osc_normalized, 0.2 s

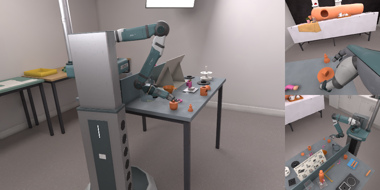R 173 -369 78, 63 -43 -64, -56 -83 0, 48, tips 15 3 125, 15 90 125, 6 43 74. Base. Camera -1087 -637 536, 89 33 -31, 33 -94 -7

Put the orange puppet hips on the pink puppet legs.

[0.023, -0.019, -0.076, -0.001, 0.001, 0.004, 0.00, 0.000, 0.000, 0.000, 0.000, 0.000, 0.000, 0.000, 0.000, 0.000, 0.000, 0.000, 0.000]
